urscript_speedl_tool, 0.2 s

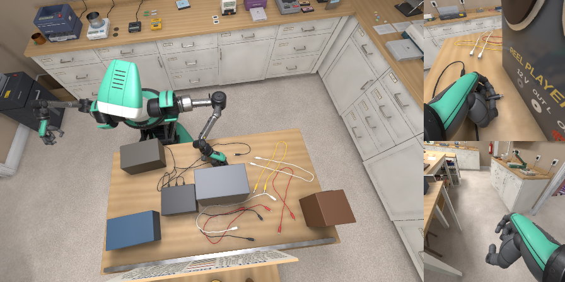R -959 971 484, 42 87 -24, -48 -1 -88, 17, tips 17 25 106, 17 69 107, 6 44 74, -10 40 66, -22 39 60. L -5 1112 331, 4 86 -51, -99 -2 -11, 0, tips 12 -36 104, 19 -57 108, 7 -46 62, -10 -44 56, -22 -42 51. Base. Camera 1110, -5 90 43, 100 5 0

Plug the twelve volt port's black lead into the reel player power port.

speedl(in_tool([0.000, 0.000, 0.000, 0.00, 0.00, 0.00]), a=5) # right
rq_move(210) # right
set_thumb([0.000, 0.000, 0.000]) # right
set_index([0.000, 0.000, 0.000]) # right
set_middle([0.000, 0.000, 0.000]) # right
set_ring([0.000, 0.000, 0.000]) # right
set_little([0.000, 0.000, 0.000]) # right
speedl(in_tool([0.000, 0.000, 0.000, 0.00, 0.00, 0.00]), a=5) # left
rq_move(255) # left
set_thumb([0.006, -0.017, -0.012]) # left
set_index([0.005, 0.020, -0.011]) # left
set_middle([0.000, 0.000, 0.000]) # left
set_ring([0.000, 0.000, 0.000]) # left
set_little([0.000, 0.000, 0.000]) # left
set_base([0.000, 0.000, 0.00])
